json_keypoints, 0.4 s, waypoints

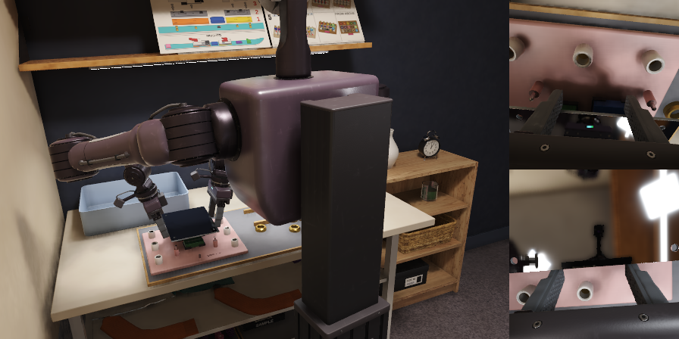R 498 31 861, 2 24 -97, 99 -13 -1, 69. L 521 199 863, -3 -25 -97, 99 -13 0, 71. Base. Camera -625 459 1459, 83 -44 -34, -48 -88 -4
{"right": {"points": [494.9, 1.7, 977.6, 453.6, 36.4, 861.5, 542.1, 24.6, 860.8]}, "left": {"points": [524.8, 228.6, 979.1, 566.0, 192.9, 863.0, 476.1, 204.8, 862.9]}, "base": [0.0, 0.0, 0.000]}

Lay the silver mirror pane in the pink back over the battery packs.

{"right": {"points": [495.4, 5.0, 976.5, 455.3, 41.9, 860.7, 543.6, 29.5, 860.5]}, "left": {"points": [525.1, 224.0, 976.1, 565.7, 187.1, 860.2, 475.9, 199.5, 860.2]}}
